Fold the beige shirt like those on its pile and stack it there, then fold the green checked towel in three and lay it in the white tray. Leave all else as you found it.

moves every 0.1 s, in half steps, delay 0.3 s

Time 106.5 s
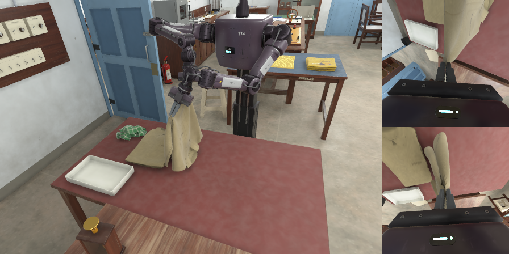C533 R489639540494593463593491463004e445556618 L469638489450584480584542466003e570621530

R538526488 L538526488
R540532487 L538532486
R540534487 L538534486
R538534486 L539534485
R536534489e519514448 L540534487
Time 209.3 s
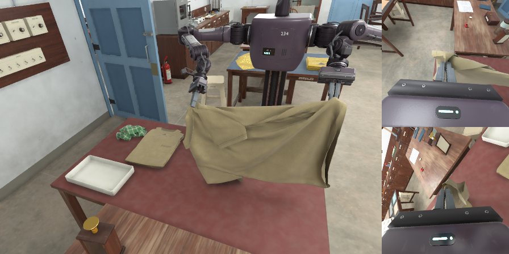C533 R493626488471564429459559570003e488570609 L621601436471565429408500538004e713567498

hold
hold
R493480488495500504500 L495480487494500502500
R486462473490498508500 L490462472489500504500
R483456470488498509500e496486484 L488456468488498507500
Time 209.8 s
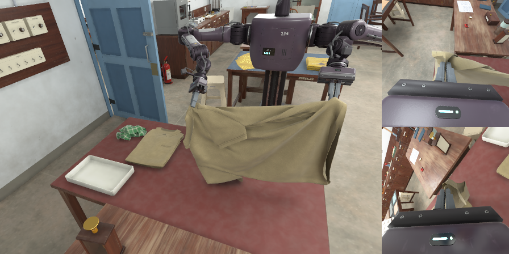C533 R493626488471564429459559570003e488570609 L621601436471565429408500538004e713567498

R483456470488498509500e496488484 L486458469486500507500
R483456470488498509500 L488456468485500506500
R485458471488498509500 L488456468487500505500
R483456470488498509500 L488456468487500505500
R483458470488498509500 L488456468485500506500
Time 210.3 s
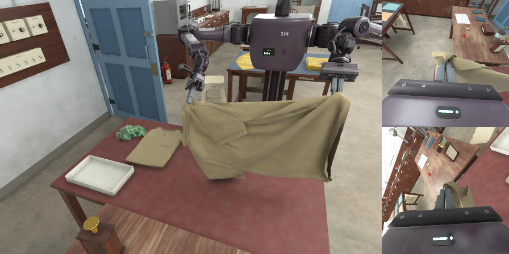C533 R488615479468554422454562563003e488568607 L617591427468555423407500538004e711567496

R483456470488498509500 L488456468486500507500
R485456471489498510500 L491456469488498507500
R485456471489498510500 L491456469487498505500e486490490
R483458470488500509500 L488456468487500505500
R482458468488500509500 L487458464487500505500
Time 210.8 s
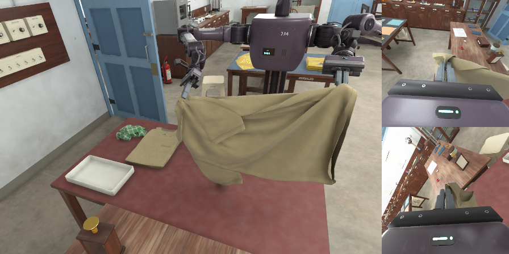C533 R484604470466543416447565555003e487567603 L613579417466543417407500538004e709566494

R483462466491498510500 L488462462489500504500
R482464462493498509500 L487462460491498503500
R482462462495500508500 L487462460491498503500
R482462462495500508500 L485462461491500503500
R482462464492500507500 L488462462491500505500
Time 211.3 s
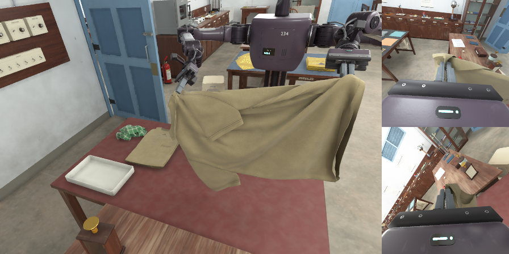C533 R479593460464533412441565548003e488566597 L609568406464534413408500538004e704564492

R483462466492500507500e506486459 L489460464491498505500
R483462466493498509500 L488460462489498504500
R482460464493498509500 L488462462489500504500
R483464466495500508500 L489464464491500503500
R489478481 L494476479
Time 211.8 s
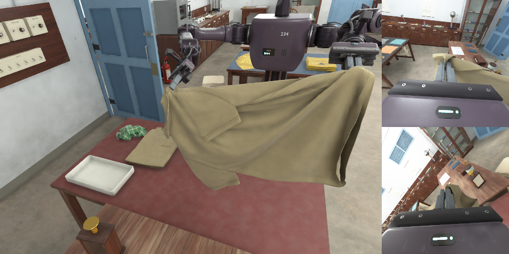C533 R474583448463524410436564543003e489563588 L604558395463525410407500538004e697563488

hold
R498498507498500501500 L506496504
hold
hold
hold
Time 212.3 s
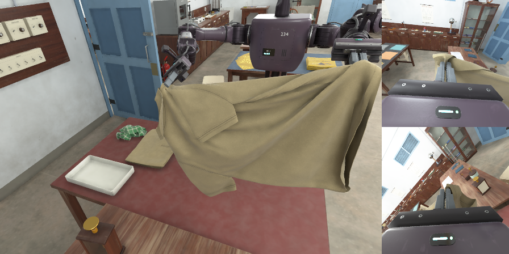C533 R472578442463520409434563541003e490563584 L602554389462521410408500538004e694562487

hold
hold
hold
hold
hold
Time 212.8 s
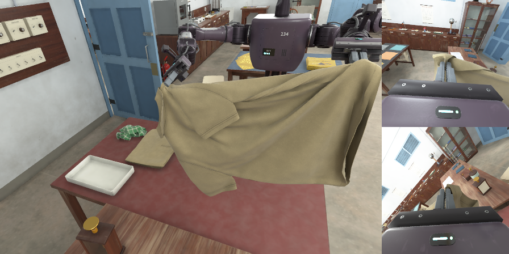C533 R472578443463520409434563541003e490563584 L602554389462521410408500538004e694562487

hold
hold
hold
hold
hold
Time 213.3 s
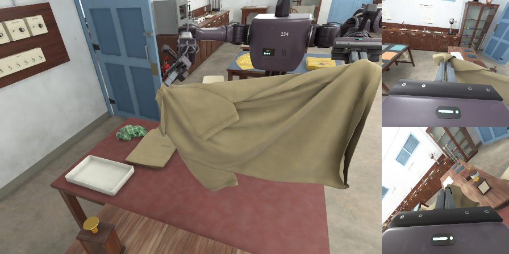C533 R472578443463520409434563541003e490563584 L602554390462521410408500538004e694562487

hold
hold
hold
hold
hold
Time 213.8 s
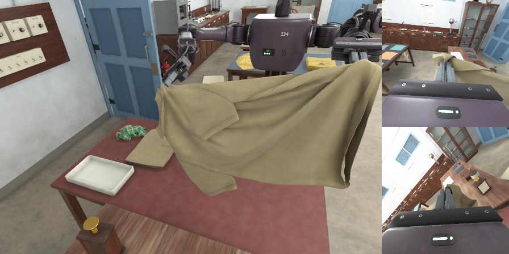C533 R472578443463520409434563541003e490563584 L602554390462521410408500538004e694562487

hold
hold
hold
hold
hold
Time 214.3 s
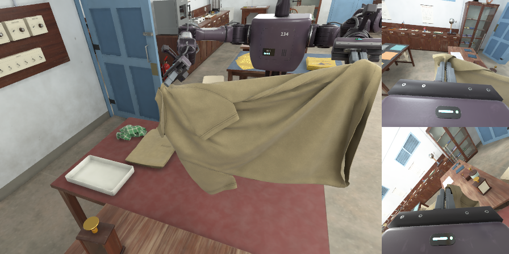C533 R472578443463520409434563541003e490563584 L602554390462521410408500538004e694562487

hold
hold
hold
hold
hold
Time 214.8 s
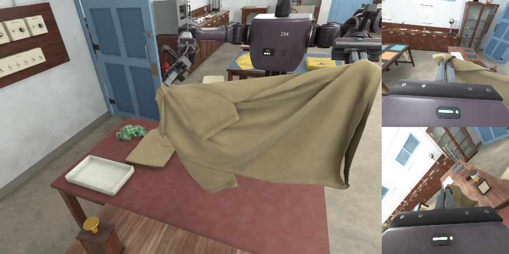C533 R472578443463520409434563541003e490563584 L602554390462521410408500538004e694562487

hold
hold
hold
hold
hold
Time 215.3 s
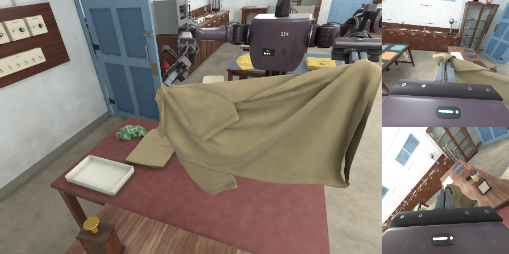C533 R472578443463520409434563541003e490563584 L602554390462521410408500538004e694562487

hold
hold
hold
hold
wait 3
R500502504 L504502500
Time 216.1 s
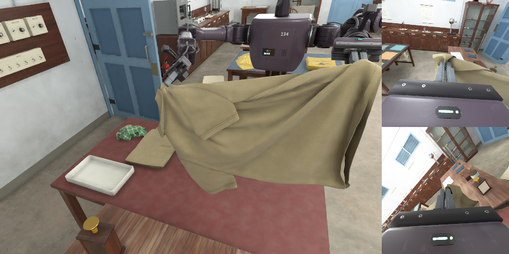C533 R472578443463520409434563541003e490563584 L602554390462521410408500538004e694562487

R498518501503502501500 L503518497
R498538494505500502500 L502536493502498499500
R497548492 L501544491e494506496
R497548492503500503500 L499546492502500499500
R497544492503500503500 L500546494504500499500
R501544497505500502500 L503544497
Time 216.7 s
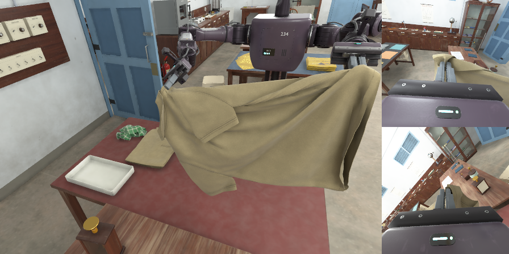C533 R472583441463522409434562542003e490564582 L601559388463522410408500538004e694563487

R506538515505500502500 L509534514504498499500
R512532534507500502500 L516530532504498499500
R515526546506500500500 L520524542504500499500
R515524548506500500500 L520524544506500498500
R516528543507500502500 L520526542506500498500
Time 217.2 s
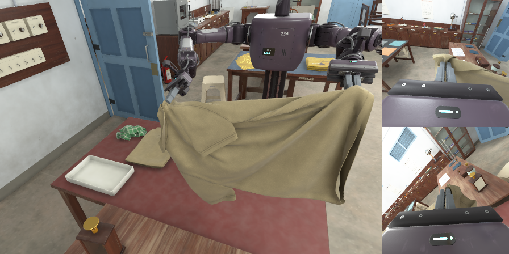C533 R472595441463525410432559544003e490567582 L601571388463525410407500538004e696566487

R515530539507500502500 L519528540506498498500
R515532539507500502500 L518530538506498498500
R515530539506500500500 L518528538506500498500
R513528542506500500500 L519526540506500498500
R516528543507498502500 L522528541506498498500
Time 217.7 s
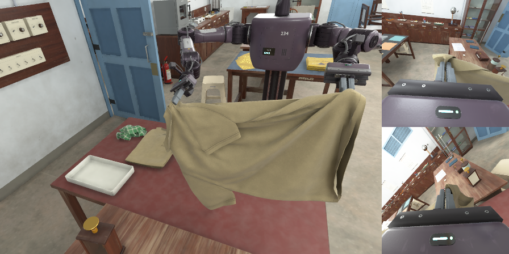C533 R477602452464530412432556547003e488568590 L606578399464530412407500538004e703568491

R517532545509498501500 L520532542508498497500
R514538544510500498500e500500517 L520536542508500497500
R513540542510500498500e499498515 L519538540508500497500
R515540541511500500500 L518538538509500497500
R515542541511498500500 L521538539509498497500
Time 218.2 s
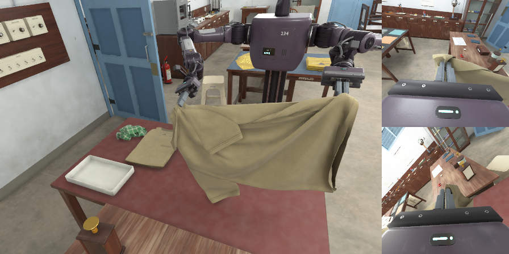C533 R481610462465535413431553550003e487569598 L610586410465536414408500538004e709570495

R515540541510498498500 L520538542509498497500
R516538543510500498500 L520538542509500497500
R516538543511500500500 L520538542509500497500
R516540543511498500500 L521540539509498497500
R516540543511498500500 L519540540509498497500
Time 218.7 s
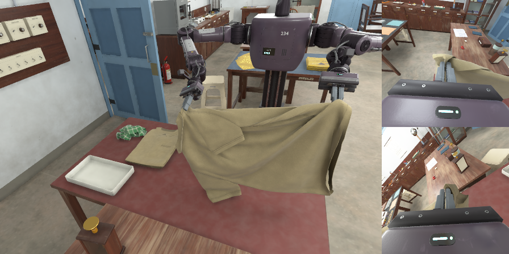C533 R485621472467544416432550553003e487571604 L614596420466544417408500538004e714571498

R516540543511500500500 L520540542509500495500
R516540543510500498500 L520538542509500495500
R514540544510498498500 L519538540508498497500
R516538543511498500500 L520538542508498497500
R516540543511500500500 L520538542509500497500
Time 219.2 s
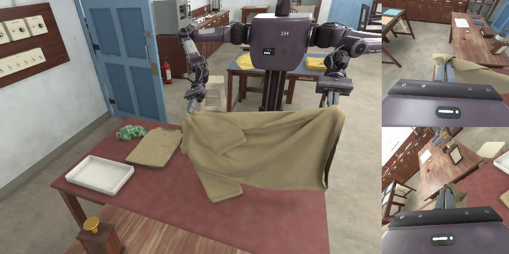C533 R490633484468552421431545557003e488572610 L619608431467552421408500538004e717572501

R516540543511500500500 L522538541509500495500
R515540541510498498500 L521540539509498495500
R515538539510498498500 L518538536509498497500
R508524527 L513524525
R502510512
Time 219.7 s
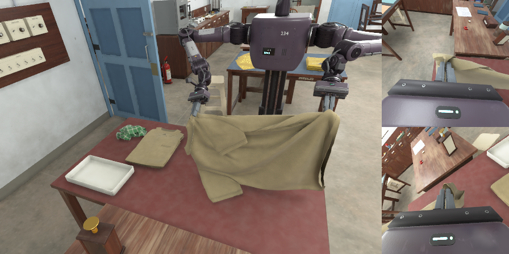C533 R494642493469559425431540560003e489574615 L623618441469559425408500538004e721573505

hold
hold
R506518521506500500500 L511518517505500496500
R514534538510498498500 L517534534509500495500
R516540543510498498500 L520538542509500497500
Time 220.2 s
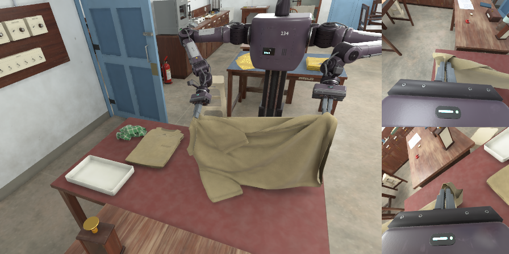C533 R495646497470561427431539561003e489574616 L624622445470562427407500538004e721574506

R516540543510498498500 L520540544509498497500
R516542543510498498500 L520540542509498497500
R515542541510498498500 L519542540509500495500
R515542541512498498500 L519542540509500495500
R515542541513498500500 L519540540509500497500
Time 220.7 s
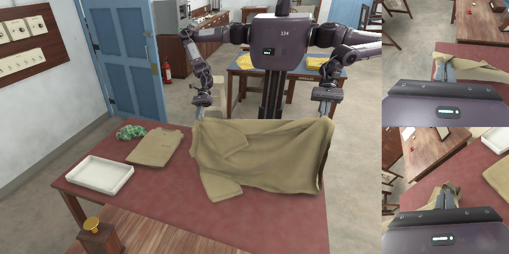C533 R499655506473567431430536563003e489575619 L628631453472568432407500538004e724575508

R516542543511500500500 L521540539509500497500
R516540543510500498500 L522540541509498497500
R516540543510498498500 L520540542509498495500
R516542543512498498500 L520542542511500494500
R515542541512498498500 L519540540511500496500
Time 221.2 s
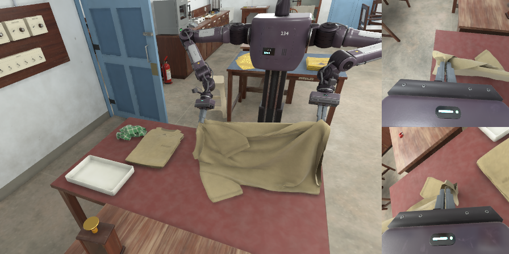C533 R503668517475575438430530565003e490576620 L632643464474575439407499538004e726575512

R515542541510498498500 L519540540509500497500
R515540541511498500500 L520540542509500495500
R516540543513498500500 L520540542509498495500
R515540541512498498500 L520542542511498496500
R515542541511498496500 L519542540511500496500
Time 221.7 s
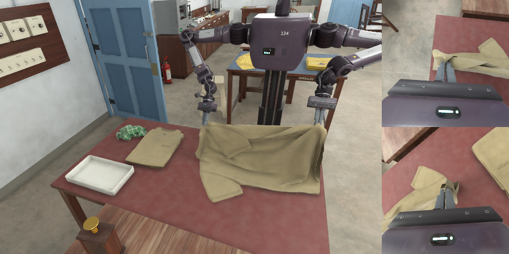C533 R507678526478580445430526566003e490577620 L636653474477581445408500538004e727576514

R515542541512498498500 L518542538511500496500
R515542541514498497500 L519542540511500494500
R515542541514498497500 L519542540512500493500
R515542541514496497500 L519542540513500495500e495502493
R515540541512496498500 L519542540511500496500
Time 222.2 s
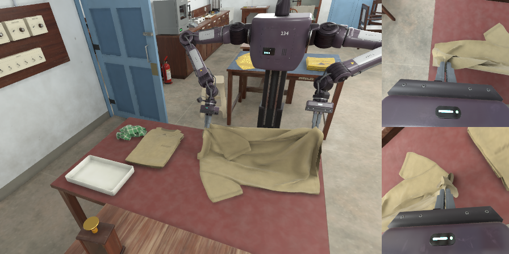C533 R511689536481586453429521567003e490579618 L640664484481586454407500538004e728578515

R515540541511498496500 L519540540511500494500
R515540541511498496500 L520542544512500493500
R516542543514498497500 L519542540511500496500
R515540541514498497500 L519542540511500496500
R515540541514498497500 L519542540512500493500
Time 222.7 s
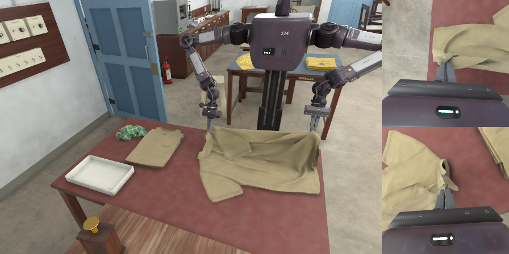C533 R515700546485592462428516568003e489583615 L644676494485592463407500538004e727580513

R515540541512496498500e503522490 L519542540512500493500
R516540543512496498500e504524494 L520542542511500496500
R516540543513498495500 L520540542511500496500
R515540541513498495500 L520540542513500495500
R515540541512498498500 L519540540511500494500
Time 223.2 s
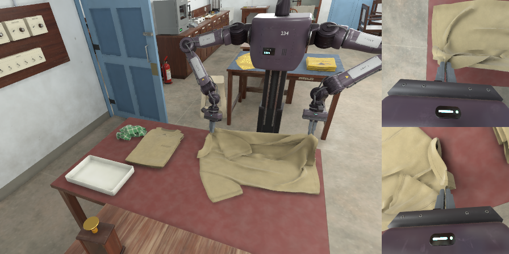C533 R519712556489596473427511567003e490588612 L648688503489596474408500538004e725583512

R513536540512498498500 L516538539511500494500
R508522527 L512524527
R503508514504498500500
hold
hold
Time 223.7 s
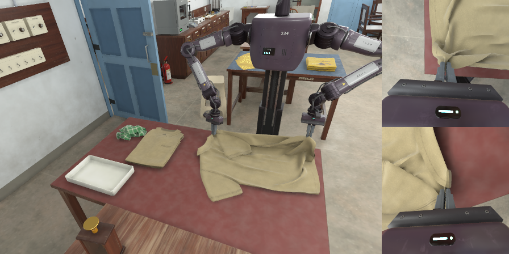C533 R523722565493598482426507567003e491593608 L652698513493598483408500538004e723588510

hold
hold
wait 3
L509512507509500497500
L512524510519500493500
L514528510522498490500
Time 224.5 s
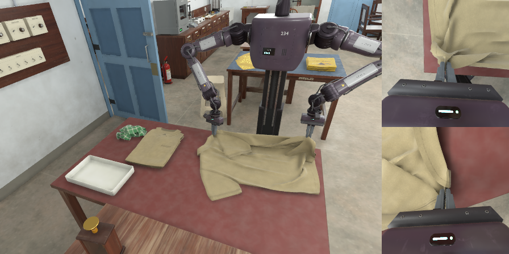C533 R523722565493598483426506567003e491593608 L652698513493598484408500538004e723588510

L514528508522498490500e468516471
L507526495520500490500
L499524481520502490500
L497524474520500490500
R500500506 L494524472518500491500
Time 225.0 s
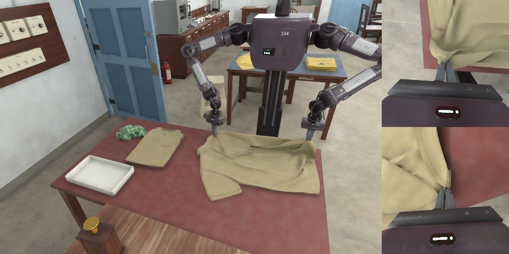C533 R523722565493598483426506567003e491593608 L654706514500600502407499538004e716592504

L495524474517500489500
L497524474519500489500
L496522472520500490500
L496522472518500491500
L496524472518500491500
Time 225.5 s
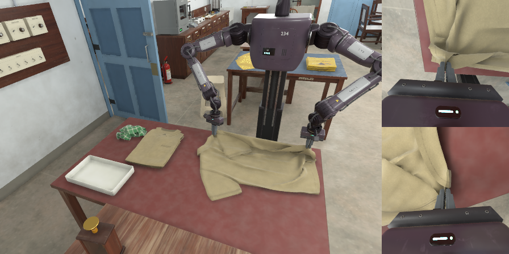C533 R523722565493598483426506567003e491593608 L652713506508598520407500538004e704598497

L496522472518500491516
L499512481512500493500
L503504490506500493536
L505502496502500495500
L500500500504500499500
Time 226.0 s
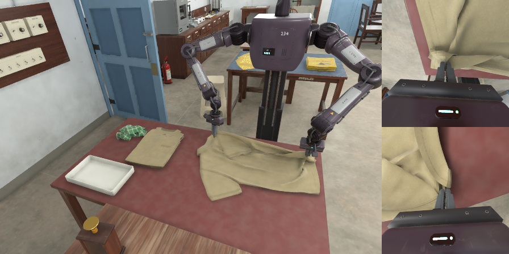C533 R524722565493598483426506567003e491593608 L649719498513592536407498538004e690603492

L499498496
L497494491499498498503
L494480485493492498500
L493468481487484499504
L492462479485480499500
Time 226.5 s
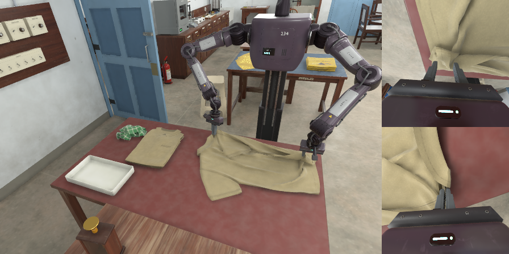C533 R523722566493598484426506567003e491593608 L649718496515591538407500537043e687604491

L492462477485478499503
L492462477485478499500
L492464479487478499500
L493474481489474498500
L493484486490468497500
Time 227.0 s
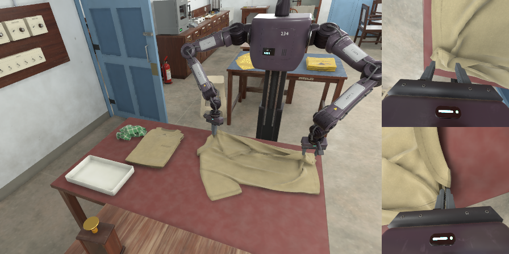C533 R523722566493598484426506567003e491593608 L647709490510596527402505519050e695598492

L494490489492466496500
L496490489493466498500
L496490489491466499500
L496490489491464499500
L494488489493464498500
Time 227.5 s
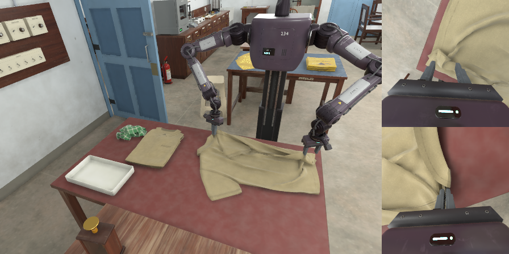C533 R523722566493598484426506567003e491593608 L644704485506598521401508488050e699596493

L496490489493466498500
L495490487491466499500
L495490487493466498500
L496488489493466498500e502494499
L498488488491466499500e502492499
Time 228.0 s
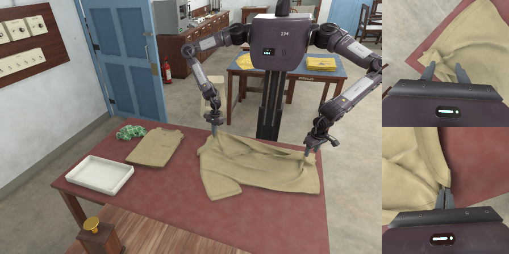C533 R523722566493598484426506567003e491593608 L643701482501599514411507455050e702596495

L495488487491466499500
L496490489493466498500
L498490488493466498500
L495488487493466498500
L495488487490466497500
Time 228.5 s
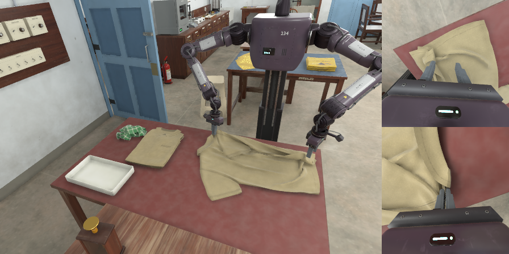C533 R523722566493598484426506567003e491593608 L641698478499600507431505428050e703595495

L497490491493468498500
L498494494496480500500
hold
hold
hold
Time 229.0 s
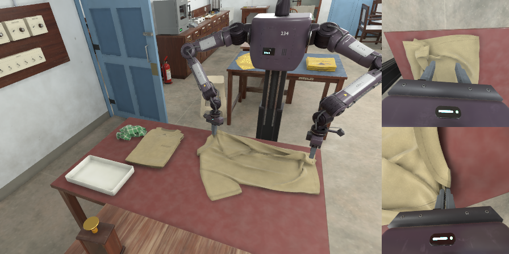C533 R523722566493598484426506567003e491593608 L640696474500600500454500411050e704595496

hold
hold
L503500501
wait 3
L508510516500502500500
L514522531500502500496
L518530542500504500500
L520536548500506500492
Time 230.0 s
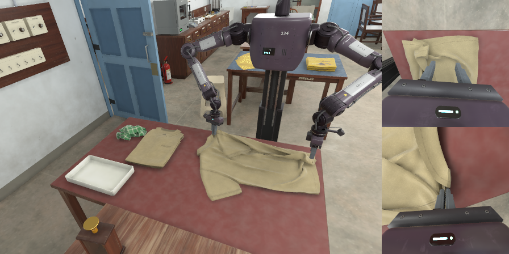C533 R523722566493598484426506567003e491593608 L641697475500600500454500411050e704595496

L524542553500506500500
L523544556500504500490
L522542554498504501500
L522538549498506501500
L518532542
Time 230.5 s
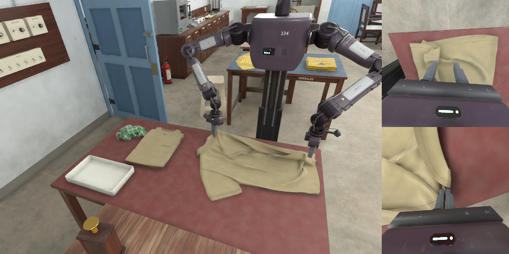C533 R523722566493598484426506567003e491593608 L646708489500600501450501413040e708598500

L513526536501504502500
L508514521
L505504507500500500497
L503498501500500500497
L500498500500500500497
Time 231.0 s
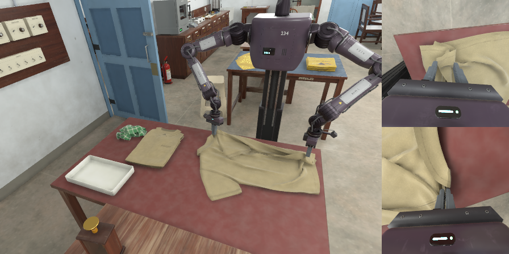C533 R523722566493598484426506567003e491593608 L650716499500600500447500415040e711601504

hold
hold
hold
L501510504500498500500e491502493
L500520504500496500500
L495528504500494500500
